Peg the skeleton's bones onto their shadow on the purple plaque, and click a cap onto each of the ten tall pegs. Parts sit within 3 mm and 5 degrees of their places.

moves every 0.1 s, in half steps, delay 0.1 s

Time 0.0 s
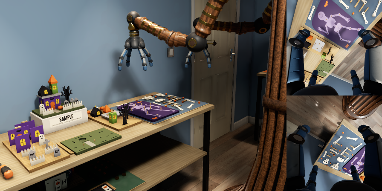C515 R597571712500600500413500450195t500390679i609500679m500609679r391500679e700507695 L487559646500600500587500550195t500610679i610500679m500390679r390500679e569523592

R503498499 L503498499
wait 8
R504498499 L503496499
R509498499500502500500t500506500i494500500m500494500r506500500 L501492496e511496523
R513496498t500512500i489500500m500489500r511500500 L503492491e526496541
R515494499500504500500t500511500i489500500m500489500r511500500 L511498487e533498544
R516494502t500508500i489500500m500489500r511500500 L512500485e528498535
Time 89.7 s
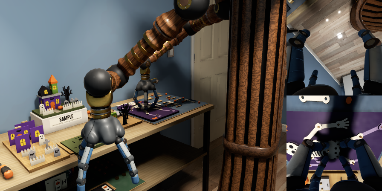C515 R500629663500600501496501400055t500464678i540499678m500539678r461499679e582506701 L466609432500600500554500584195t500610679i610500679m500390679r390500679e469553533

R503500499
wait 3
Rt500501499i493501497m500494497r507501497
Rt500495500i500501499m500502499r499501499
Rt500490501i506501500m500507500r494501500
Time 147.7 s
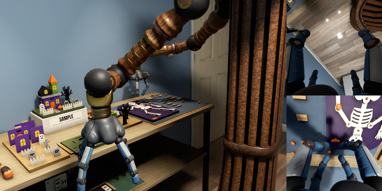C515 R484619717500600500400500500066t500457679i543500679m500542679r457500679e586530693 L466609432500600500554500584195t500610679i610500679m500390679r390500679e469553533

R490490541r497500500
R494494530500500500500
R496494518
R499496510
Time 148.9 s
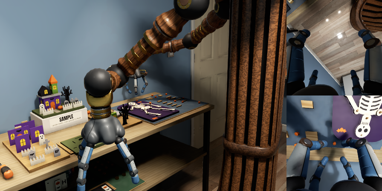C515 R482618723500600500400500500069t500456679i545500679m500544679r456500679e581528693 L466609432500600500554500584195t500610679i610500679m500390679r390500679e469553533

R501502496500522500500t500507500i493500500m500493500r508500500
R503504497500530500500t500512500i488500500m500488500r513500500
R503508497500534500500t500513500i488500500m500488500r513500500
R503512497500534500500t500513500i487500500m500487500r513500500
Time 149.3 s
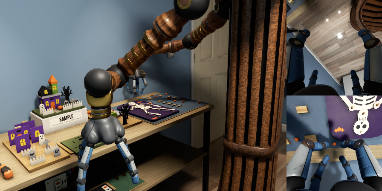C515 R483620723500600500402500521048t500467679i535500679m500535679r467500680e581529692 L466609432500600500554500584195t500610679i610500679m500390679r390500679e469553533

R501514496502532501500t500512500i487500500m500487500r512500500
R501520496502524501500t500506499i492500499m500494499r507500499
R501524496500512500500t500504499i493500499m500494499r505500499
R501528498500504500500t500503499i496500498m500495498r505500498e484506490
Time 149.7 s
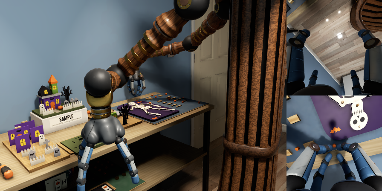C515 R483625722500600500407500538027t500478678i524500679m500524679r477500679e580532690 L466609432500600500554500584195t500610679i610500679m500390679r390500679e469553533

R503528499t500506498i493500497m500492497r509500496e486504491
R503526499t500499500i500501500m500501500r501500500
R503526499t500501499i497500499m500497499r503500499
R503524499t500498502i502500502m500502502r496500502
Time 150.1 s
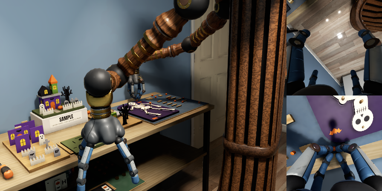C515 R483632723500600500408500538020t500480677i519500677m500520677r482500677e578534688 L466609432500600500554500584195t500610679i610500679m500390679r390500679e469553533

R501520498t500499501
R501514498
R501506498
R503504499t500503500i498500500m500498500r502500500
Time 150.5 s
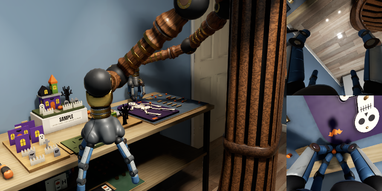C515 R482634723500600500408500538022t500479679i521500679m500521679r479500679e577535687 L466609432500600500554500584195t500610679i610500679m500390679r390500679e469553533

Rt500505500i495500500m500496500r504500500
Rm500495500r505500500
Rt500505500i495500500m500495500r505500500
Rt500503499i497500499m500497499r503500499
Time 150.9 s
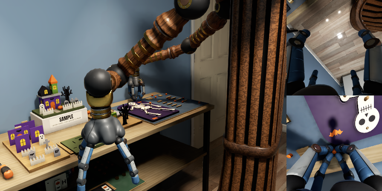C515 R483634722501600500408501538015t500482680i516500679m500516679r484500679e577535687 L466609432500600500554500584195t500610679i610500679m500390679r390500679e469553534

Rt500506497i493500496m500493496r506500496
Rt500509495i489500494m500490494r510500494
Ri489500494m500490494r511500494
R501502498
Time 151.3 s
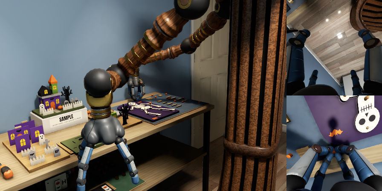C515 R483634723501600500408501538010t500484678i514500678m500514677r485500678e577535687 L466609432500600500554500584195t500610679i610500679m500390679r390500679e469553534

hold
hold
R501488498
R501472496
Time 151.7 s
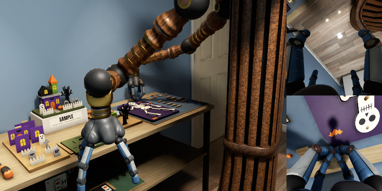C515 R483634722500600500407500538010t500485678i514500678m500514677r485500678e577535687 L466609432500600500554500584195t500610679i610500679m500390679r390500679e469553534

R505452491
R509442475e522482516
R517450440e538494513
R526464407e546508508
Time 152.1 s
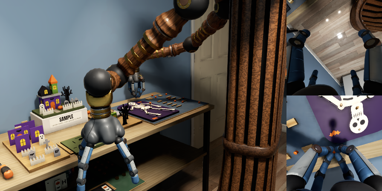C515 R485623713500600501408499538010t500485678i514500678m500514677r485500678e585533691 L466609432500600500554500584195t500610679i610500679m500390679r390500679e469553533

R530484392
R528498396
R525508411
R520510433
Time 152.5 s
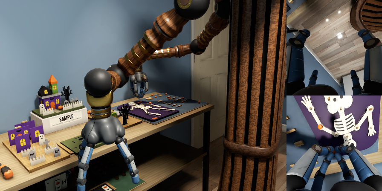C515 R490622695499600501408499538010t500485678i514500678m500514677r485500678e594539690 L466609432500600500554500584195t500610679i610500679m500390679r390500679e469553533

R513512452
R509512467e499508496
R507510479e497502497
R503508491
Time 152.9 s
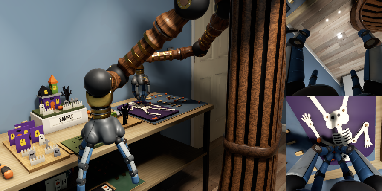C515 R492625687500600500407500538010t500485678i514500678m500514677r485500678e596541688 L466609432500600500554500584195t500610679i610500679m500390679r390500679e469553533

Ri490501494m500492496r510501495
hold
R503498499
Rr510500494
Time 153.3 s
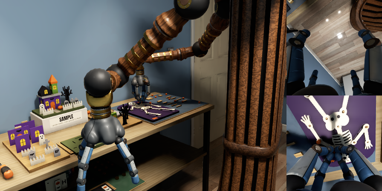C515 R492625687500600500407500538010t500485678i514500678m500514678r485500678e596541688 L466609432500600500554500584195t500610679i610500679m500390679r390500679e469553534

Rm500491495
hold
hold
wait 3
R503506499
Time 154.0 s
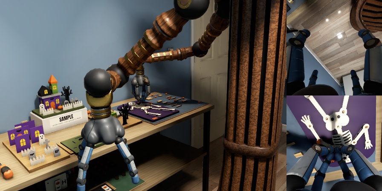C515 R492625687500600500407500538010t500485678i514500678m500514678r485500678e596541688 L466609432500600500554500584195t500610679i610500679m500390679r390500679e469553534

R503514499t500505497i492500496m500493496r507500496
R501516498t500502499i497500499m500498499r503500499
R501510498t500499500i501500500m500501500r499500500
R503504499t500499500i501500500m500501500r499500500
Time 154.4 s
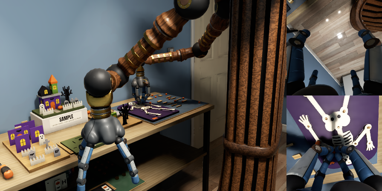C515 R492628687500600500408500538012t500484678i515500678m500515678r484500678e595543687 L466609432500600500554500584195t500610679i610500679m500390679r390500679e469553534

Rt500498500i502500500m500502500r498500500
Rt500498500i502500500m500502500r498500500
Rt500497500i503500500m500503500r497500500
Rr498500500
Rt500498500i503500500m500503500r498500500
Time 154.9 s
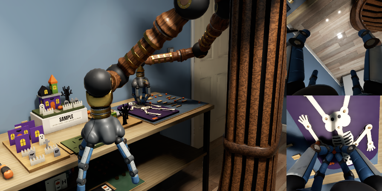C515 R492628687500600500407500538017t500481678i518500678m500518678r482500678e596543687 L466609432500600500554500584195t500610679i610500679m500390679r390500679e469553534

hold
Rt500502501i498500501m500499501r501500501
R501492498t500504501i497500501m500497501r503500501
R503488499t500505500i496500500m500496500r504500500
R503490499t500506500i494500500m500495500r506500500
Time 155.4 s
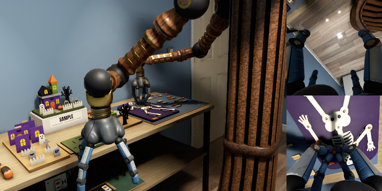C515 R492628687500600500407500538016t500483679i518500679m500518679r482500679e596543687 L466609432500600500554500584195t500610679i610500679m500390679r390500679e469553534

R503494499t500506500i495500500m500495500r505500500
R501498498t500505500i495500500m500495500r505500500
R501502498t500502500i494500500m500494500r506500500
R501508498t500500499i494500499m500499499r501500499
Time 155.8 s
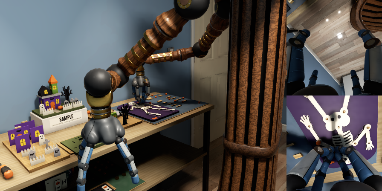C515 R492627687500600500408500538006t500488680i513500680m500514680r486500680e596542687 L466609432500600500554500584195t500610679i610500679m500390679r390500679e469553534

R503516499t500505498i495500497m500495497r506500497
R503522499t500508496i492500494m500492495r509500494
R503526499
R500526500
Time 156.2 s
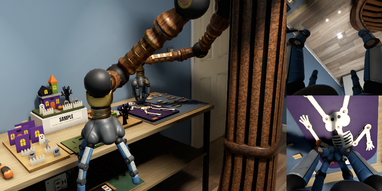C515 R492628687500600500408500538005t500488680i512500679m500513679r487500679e595543687 L466609431500600500554500584195t500610679i610500679m500390679r390500679e469553534

hold
hold
R503512499t500504498i496500498m500496498r504500498
R503498499t500501500i500501500m500500501r500501500e501496504
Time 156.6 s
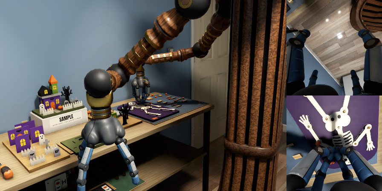C515 R492628687500600500408500538005t500488680i512500679m500513679r487500679e595543687 L466609431500600500554500584195t500610679i610500679m500390679r390500679e470553534

R502484501t500499500i501500500m500501500r499500500e501490509
R508472501t500498500i502500500m500502500r499500500e507488509
R536468511499496502500t500496500i503500500m500503500r497500500e533488509
R566474523499492502500t500492500i508500500m500508500r492500500e559488512
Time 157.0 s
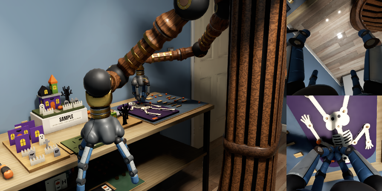C515 R493624687500600500407500538008t500486680i514500679m500514679r486500679e599541689 L465609432500600500554500584195t500610679i610500679m500390679r390500679e469553534

R592486535500490500500t500492499
R606494542500488500500t500495499
R609498545498486499500
R609500545499486497500e593482501
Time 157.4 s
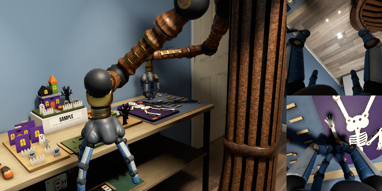C515 R514621695499600500404499530023t500478679i521500679m500521679r479500679e621539690 L466609432500600500554500584195t500610679i610500679m500390679r390500679e469553533

R608502542499486497500e590476498
R606502542501488498500e587478493
R596504536500488500500e576482489
R582508531498490499500
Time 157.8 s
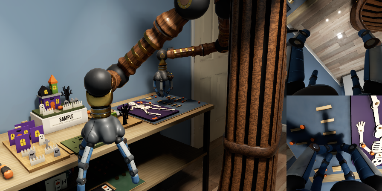C515 R537622705499600500402499520024t500478679i521500679m500522679r478500679e641535688 L466609432500600500554500584195t500610679i610500679m500390679r390500679e469553533

R565508525499492497500
R550510520501494498500
R536508513
R525508507500498500500
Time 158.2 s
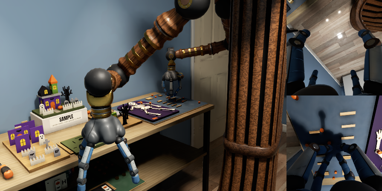C515 R550624710500600500401500514024t500478679i521500679m500522679r478500679e650533685 L466609432500600500554500584195t500610679i610500679m500390679r390500679e469553534

R514506503
R506504500
hold
hold
